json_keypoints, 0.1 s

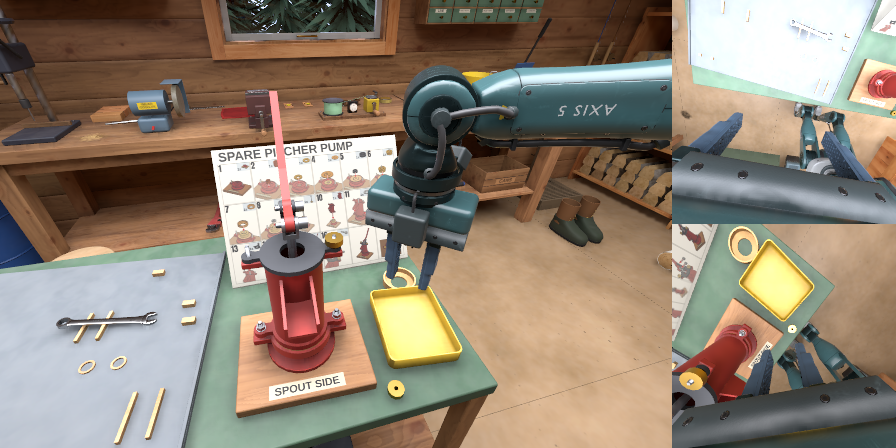R 385 -168 227, 0 -1 -100, -63 -77 0, 32. L 346 388 397, 0 0 -100, 0 -100 0, 110. Base. Head -11 34. Camera 116 -18 506, 81 -16 -57, -20 -98 0
{"right": {"points": [384.6, -167.3, 347.3, 401.5, -148.1, 227.2, 368.6, -188.2, 227.3]}, "left": {"points": [346.3, 388.2, 517.5, 346.3, 323.2, 397.5, 346.2, 453.2, 397.5]}, "base": [0.0, 0.0, 0.000], "head": [-0.199, 0.602]}

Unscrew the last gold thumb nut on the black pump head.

{"right": {"points": [404.7, -155.8, 392.3, 427.8, -145.0, 272.2, 381.6, -168.7, 272.3]}, "left": {"points": [346.4, 388.3, 517.2, 346.4, 323.3, 397.3, 346.2, 453.3, 397.2]}, "base": [-0.1, -0.1, 0.000], "head": [-0.198, 0.601]}
